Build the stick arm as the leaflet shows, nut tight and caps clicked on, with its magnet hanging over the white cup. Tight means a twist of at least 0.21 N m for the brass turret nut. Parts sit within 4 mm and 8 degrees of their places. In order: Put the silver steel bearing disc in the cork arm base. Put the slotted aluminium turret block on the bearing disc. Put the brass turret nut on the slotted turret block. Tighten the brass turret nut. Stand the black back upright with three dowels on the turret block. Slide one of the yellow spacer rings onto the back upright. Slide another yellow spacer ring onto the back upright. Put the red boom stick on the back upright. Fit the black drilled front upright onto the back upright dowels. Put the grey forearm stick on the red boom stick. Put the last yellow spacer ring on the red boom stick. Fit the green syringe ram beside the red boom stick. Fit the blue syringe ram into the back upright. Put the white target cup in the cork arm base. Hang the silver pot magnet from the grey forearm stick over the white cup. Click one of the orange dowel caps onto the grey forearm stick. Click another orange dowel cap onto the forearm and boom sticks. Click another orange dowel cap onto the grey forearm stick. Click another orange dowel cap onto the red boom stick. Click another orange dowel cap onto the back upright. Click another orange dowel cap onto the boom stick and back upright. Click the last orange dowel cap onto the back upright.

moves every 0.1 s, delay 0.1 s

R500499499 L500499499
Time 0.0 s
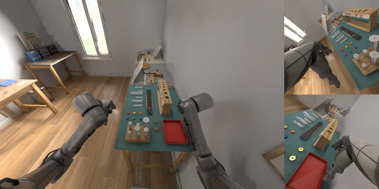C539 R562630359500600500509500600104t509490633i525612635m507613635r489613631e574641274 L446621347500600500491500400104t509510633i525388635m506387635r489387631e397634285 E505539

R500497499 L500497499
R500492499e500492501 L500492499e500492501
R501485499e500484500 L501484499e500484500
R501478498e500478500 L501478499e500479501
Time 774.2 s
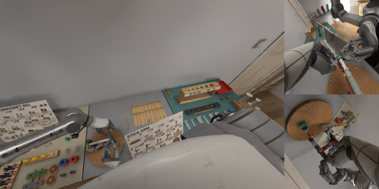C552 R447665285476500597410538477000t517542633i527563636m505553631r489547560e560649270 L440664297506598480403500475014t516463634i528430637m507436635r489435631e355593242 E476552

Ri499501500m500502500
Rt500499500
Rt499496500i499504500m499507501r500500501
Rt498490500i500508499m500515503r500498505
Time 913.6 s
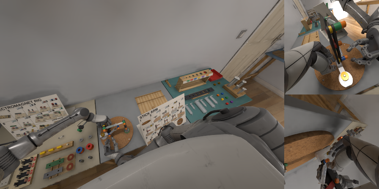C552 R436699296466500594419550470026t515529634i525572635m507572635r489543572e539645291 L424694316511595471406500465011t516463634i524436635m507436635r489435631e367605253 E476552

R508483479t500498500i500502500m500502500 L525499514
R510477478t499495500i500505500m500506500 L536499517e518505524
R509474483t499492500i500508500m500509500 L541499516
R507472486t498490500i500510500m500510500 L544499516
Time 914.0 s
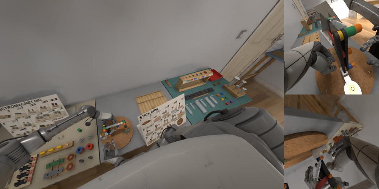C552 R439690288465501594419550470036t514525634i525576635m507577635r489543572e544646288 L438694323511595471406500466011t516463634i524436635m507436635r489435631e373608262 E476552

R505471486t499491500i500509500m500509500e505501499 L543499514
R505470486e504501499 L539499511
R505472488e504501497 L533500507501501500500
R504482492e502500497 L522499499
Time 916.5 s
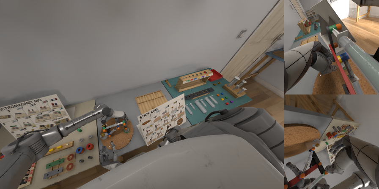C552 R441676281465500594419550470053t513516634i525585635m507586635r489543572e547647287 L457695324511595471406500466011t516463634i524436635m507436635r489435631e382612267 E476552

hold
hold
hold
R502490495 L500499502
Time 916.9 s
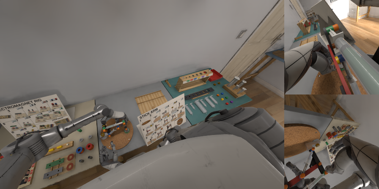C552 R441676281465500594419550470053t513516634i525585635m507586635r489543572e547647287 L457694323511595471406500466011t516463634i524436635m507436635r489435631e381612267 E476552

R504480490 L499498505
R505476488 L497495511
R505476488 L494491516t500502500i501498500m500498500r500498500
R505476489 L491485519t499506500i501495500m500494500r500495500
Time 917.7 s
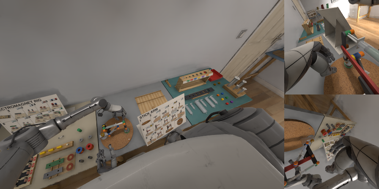C552 R444660273465501594419550470053t513516634i525585635m507586635r489543572e548648282 L451684333511595471406500466027t515471634i525428635m507427635r489427631e380605272 E476552

L477448497
R501499499 L477449498499500500500e476468496
L478449499
R501499500 L478449499
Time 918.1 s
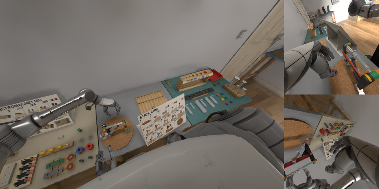C552 R444657272465500594419550470053t513516634i525585635m507586635r489543572e548648282 L441663334510595472406500466042t514479634i525420635m507420635r489419631e368593270 E476552

L480452498
L488469498
hold
L501499499
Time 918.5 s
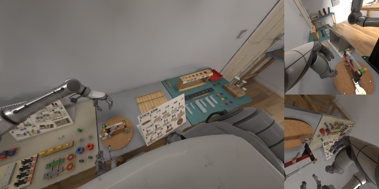C552 R444656272465500594419550470053t513516634i525585635m507586635r489543572e548648281 L433644333510595472406500466043t514479634i525420635m507420635r489419631e361582267 E476552

hold
hold
hold
hold
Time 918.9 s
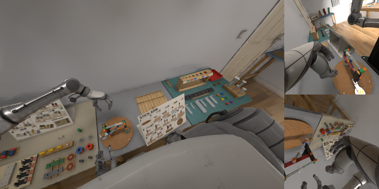C552 R444656272465500594419550470053t513516634i525585635m507586635r489543572e548648281 L433644333510595471406500466043t514479634i525420635m507420635r489419631e361582267 E476552

hold
hold
L502499500
hold
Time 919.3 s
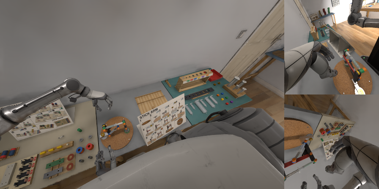C552 R444656272465500594419550470053t513516634i525585635m507586635r489543572e548648281 L433644333511595471406500466043t514479634i525420635m507420635r489419631e361582267 E476552

L502499499
hold
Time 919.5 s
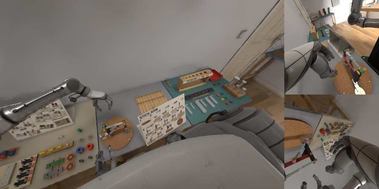C552 R444656272465500594419550470053t513516634i525585635m507586635r489543572e548648281 L433644333511595471406500466043t514479634i525420635m507420635r489419631e361582267 E476552

hold
hold
hold
hold
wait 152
done
